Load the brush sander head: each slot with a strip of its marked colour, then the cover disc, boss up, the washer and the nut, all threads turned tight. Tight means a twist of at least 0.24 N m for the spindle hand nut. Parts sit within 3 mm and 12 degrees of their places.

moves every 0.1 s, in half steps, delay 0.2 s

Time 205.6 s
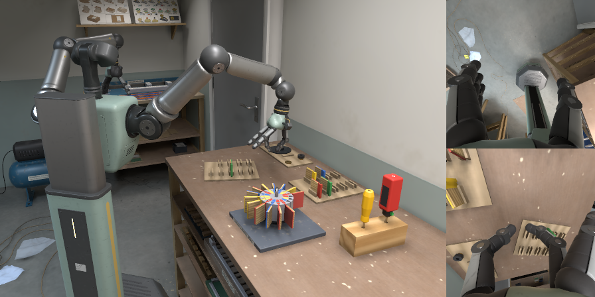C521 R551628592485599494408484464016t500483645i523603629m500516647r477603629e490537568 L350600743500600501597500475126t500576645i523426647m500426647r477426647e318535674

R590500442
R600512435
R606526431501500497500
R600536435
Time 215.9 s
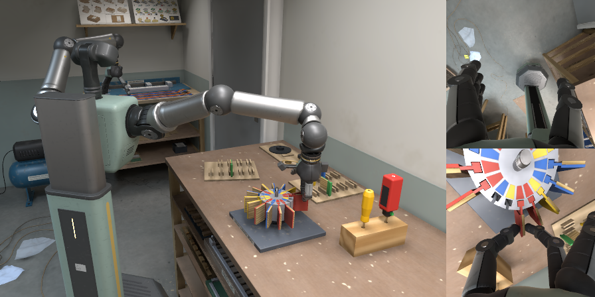C521 R565640514500597524499476597007t500489644i523604628m500514647r477604628e496565538 L350600743500600501597500475126t500576645i523426647m500426647r477426647e318536674

R522480577497454499500t500496500m500501500 L497500499
R527490601497434499500i500499501m500499499r500499501
R531498612497420499500t500498500
R530502614497410497500
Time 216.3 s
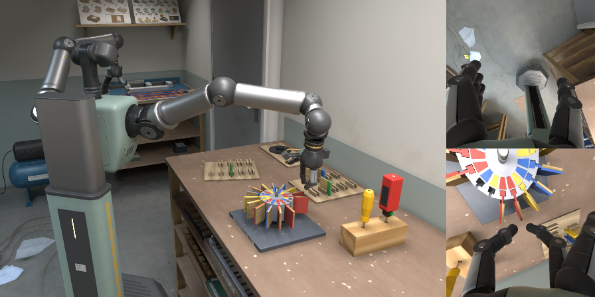C521 R570634530492598520466478591015t500485644i523604628m500517647r477604628e500559549 L349600743500600501597500475126t500576645i523426647m500426647r477426647e318536674

R529506611499408496500m500499500
R528504609501406496500t500499500
R527506607501406496500
R529506611500408494500
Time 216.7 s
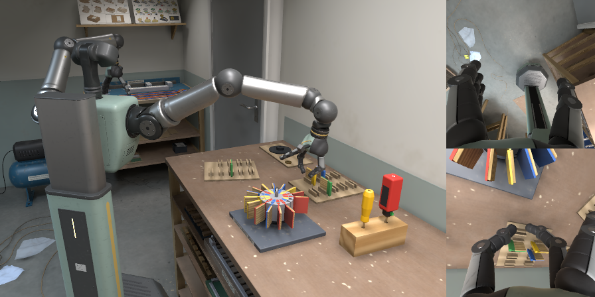C521 R576635551483598511420480557015t500484644i523603629m500516646r477603629e504556567 L350600744500600501597500475126t500576645i523426647m500426647r477426647e318536674

R530506614500410494500
R530508614501418496500
R529514611501430496500
R523520594503452497500
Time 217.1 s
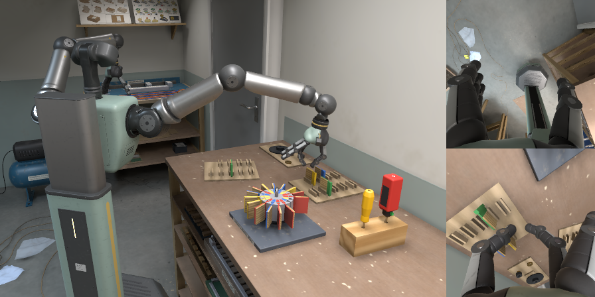C521 R583638579483598497402483486015t500483644i523603629m500516646r477603629e507556584 L350600744500600501597500475126t500576645i523426647m500426647r477426647e318536674

R517524570503474497500
R509526539501490497500
R503522516
R499510503502500499500
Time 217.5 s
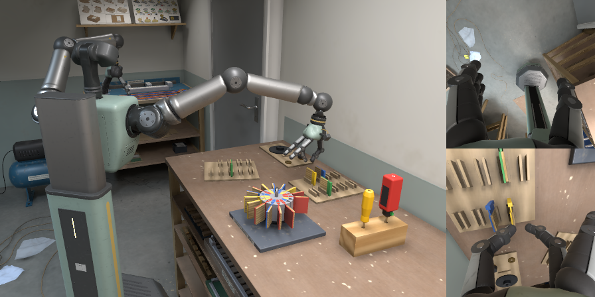C521 R588644595485599493409484462015t500483644i523603629m500515646r477603629e509561593 L350600744500600501597500475126t500576645i523426647m500426647r477426647e318535674

hold
R497496497
R497498497
hold
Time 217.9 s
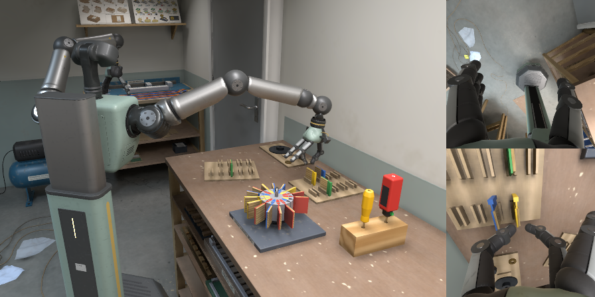C521 R588645595486599494409484462015t500483644i523603629m500515646r477603629e509562593 L349600743500600501597500475126t500576645i523426647m500426647r477426647e318535674

hold
R497504499
R498514501500502500500
R499528503
R501534502500502500500
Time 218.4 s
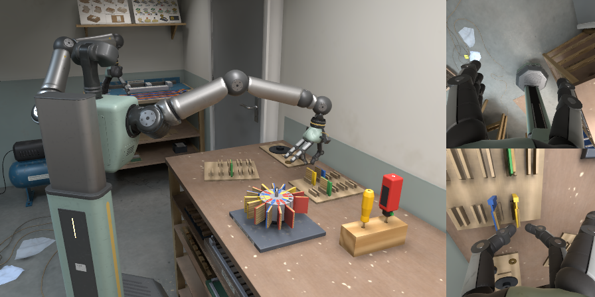C521 R588647595485599494409484463015t500483644i523603629m500515646r477603629e510563593 L349600743500600501597500475126t500576645i523426647m500426647r477426647e318535674

R499530498
R497520499
R496506499
hold
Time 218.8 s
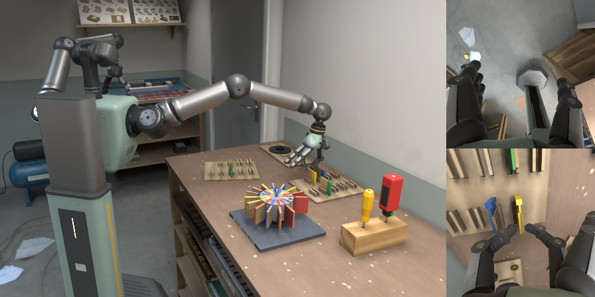C521 R588653595485599494408484464015t500483644i523603629m500515646r477603629e511567593 L350600744500600501597500475126t500576645i523426647m500426647r477426647e318535674

hold
R497498499
Rt500507500i500501499m500492499r500501499
Rm500491498
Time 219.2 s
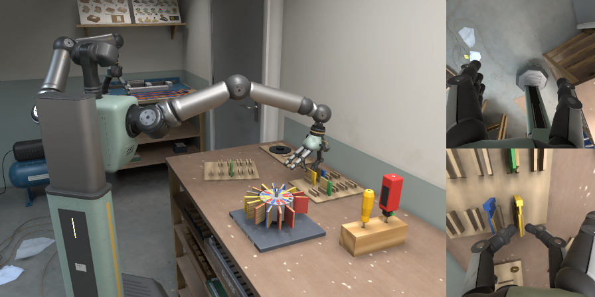C521 R588654596485599494408484464015t500483644i523603629m500515646r477603629e511567593 L349600743500600501597500475126t500576645i523426647m500426647r477426647e318535674

Rm500490498
Rt500504500m500492498
Rt500507500m500490497
Rt500509500m500489496
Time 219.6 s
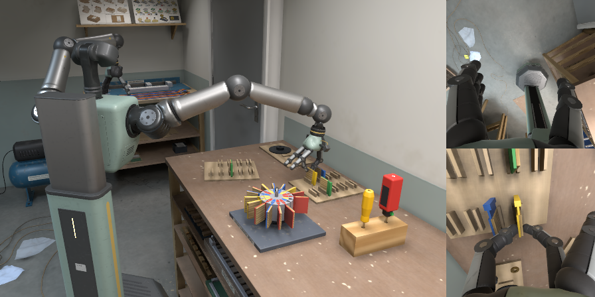C521 R588654596485599494408484464005t500487645i523604628m500509646r477604628e511567593 L350600743500600501597500475126t500576645i523426647m500426647r477426647e318535674

Rt500512498m500487494
Rt500513496
Rt500513494m500487494
Rt500513492m500487494
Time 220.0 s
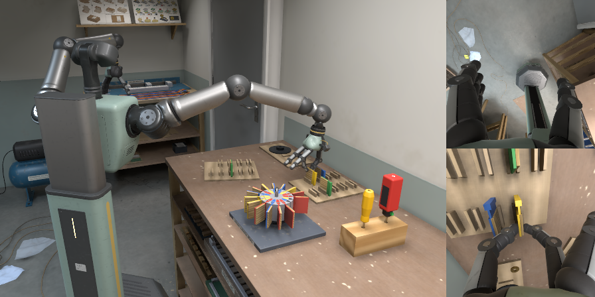C521 R588654596485599494408484464003t500490647i523604628m500510647r477604628e511567593 L350600743500600501597500475126t500576645i523426647m500426647r477426647e318535674

hold
hold
hold
R497484499
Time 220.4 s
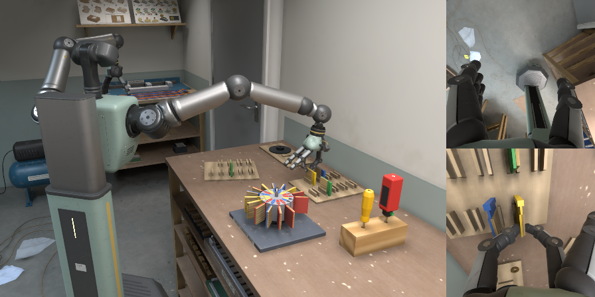C521 R588654596485599494408484464003t500492645i523604628m500512647r477604628e511567593 L350600743500600501597500475126t500576645i523426647m500426647r477426647e318535674

R497468497
R497442497
R495424497500502500500
R494410494500510500500
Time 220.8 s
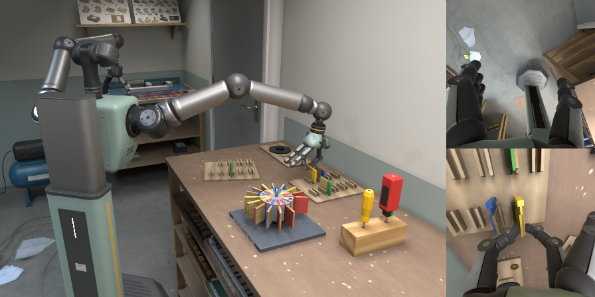C521 R588648595485599494408484464003t500492645i523604628m500512647r477604628e510564593 L350600743500600501597500475126t500576645i523426647m500426647r477426647e318535674

R492410484500522500500
R487420456500538500500
R478436429500552500500
R472456404501570502500
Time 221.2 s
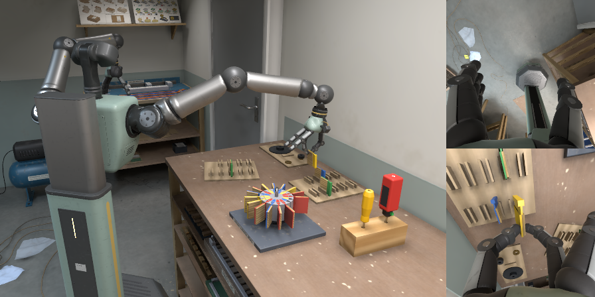C521 R587630591485599497403484479003t500492645i523604628m500512647r477604628e507558591 L349601744500600501597500475126t500576645i523426647m500426647r477426647e318535674

R466470387501584502500e496490442
R468484384499588504500e497500440
R468492386499592504500e495502434
R467498389501594502500e494506432
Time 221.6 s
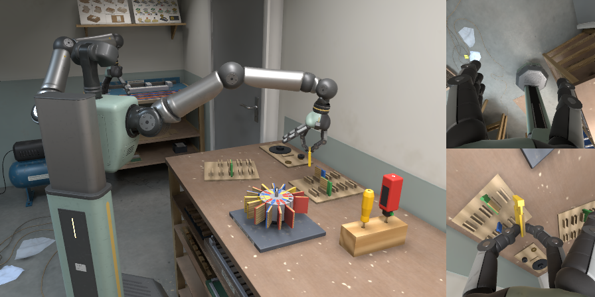C521 R581623566484598508412482543003t500492644i523604628m500512647r477604628e505553578 L350600743500600501597500475126t500576645i523426647m500426647r477426647e318535674

R466498393501592502500e492510433
R466498393501592502500
R467498389501592502500
R464498386501590504500e477508425
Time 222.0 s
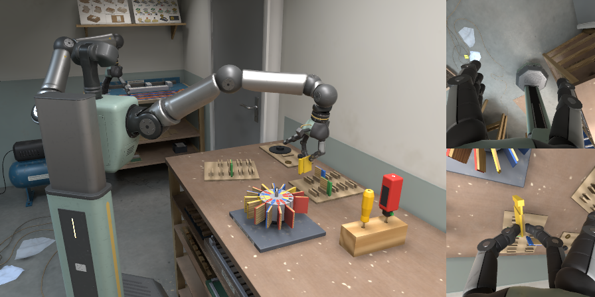C521 R575623546492598517453481586003t500492644i523604628m500512647r477604628e502555561 L350600743500600501597500475126t500576645i523426647m500426647r477426647e318536674

R463500382501588504500e463498420
R463500384501578502500e461500427
R463502390500566500500e467508439
R470504405498548501500e477510457
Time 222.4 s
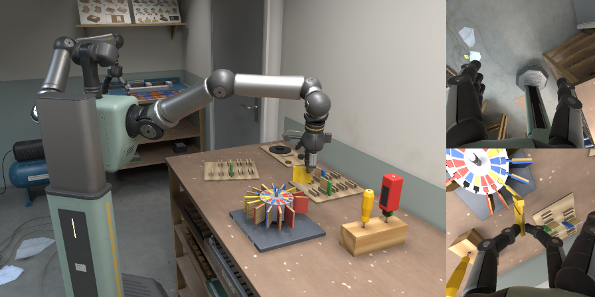C521 R568623522503598521514479597003t500492644i523604628m500512647r477604628e495555544 L349600743500600501597500475126t500576645i523426647m500426647r477426647e318536674

R477508425498528501500e489512474
R487510454500512500500e497512486
R492512477e502510493
hold
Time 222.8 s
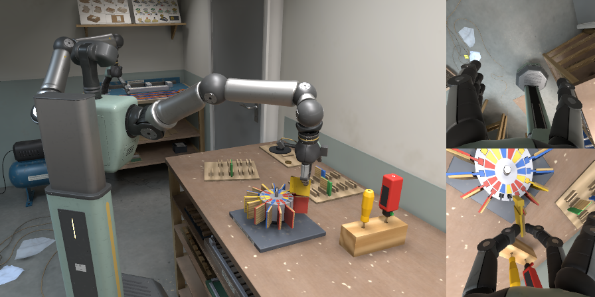C521 R564625506508598520538479590003t500492644i523604628m500512647r477604628e491558537 L350600743500600501597500475126t500576645i523426647m500426647r477426647e318536674

hold
R496498499498500501500
hold
R497498499
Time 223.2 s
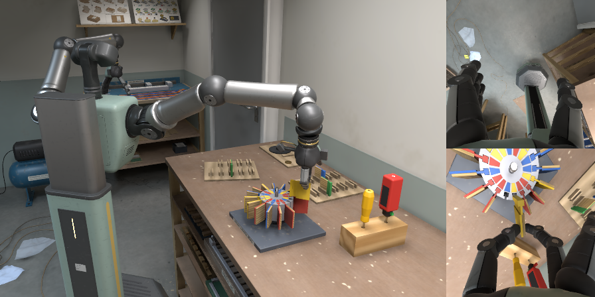C521 R564626505507598519538479590003t500492644i523604628m500512647r477604628e491558536 L350600743500600501597500475126t500576645i523426647m500426647r477426647e318536674

hold
R497500499502500499500
R496502501503500497500
R496504501503500497500
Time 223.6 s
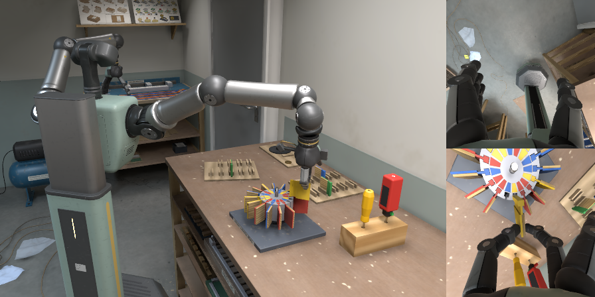C521 R564626505507598519538479590003t500492644i523604628m500512647r477604628e491559536 L350600743500600501597500475126t500576645i523426647m500426647r477426647e318536674

R494504500504500499500
R496506499
R497508499
R497508499
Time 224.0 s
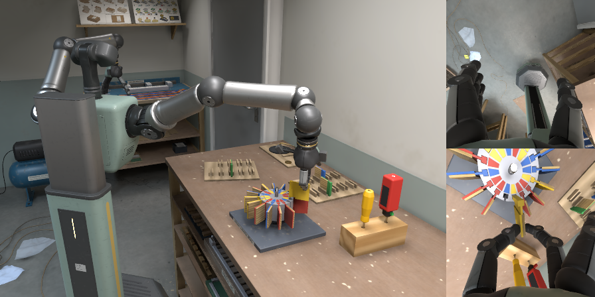C521 R563628505509597521538477590003t500492644i523604628m500512647r477604628e490559534 L349600743500600501597500475126t500576645i523426647m500426647r477426647e318536674

R497508499
R497510499
R497510499
hold
